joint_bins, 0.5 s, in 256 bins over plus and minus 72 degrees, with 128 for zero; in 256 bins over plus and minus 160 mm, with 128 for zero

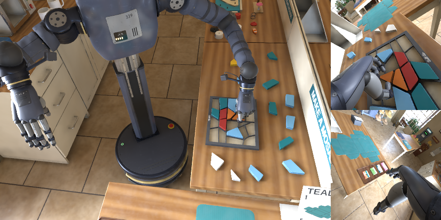R joints 59 68 -27 120 -109 97 -142, 481 -337 405, 0 0 -100, 100 0 0, 96, tips 15 -12 123, 21 106 124, 4 106 125, -13 107 122, -28 104 102. L joints -5 55 -10 100 64 -52 -13, 438 367 25, -12 -5 -99, -91 41 9, 20, tips 17 -22 107, 17 -69 108, 7 -45 62, -10 -43 56, -22 -42 51. Torso joints 835. Base. Camera 1034 -128 978, -62 17 -76, 36 93 -9

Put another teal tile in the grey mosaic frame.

128 128 128 128 128 128 128 255 128 128 128 128 128 128 128 128 128 128 128 128 128 128 128 117 121 146 134 89 123 180 82 128 132 128 128 122 128 128 129 136 128 130 134 128 129 132 128 128 128 128
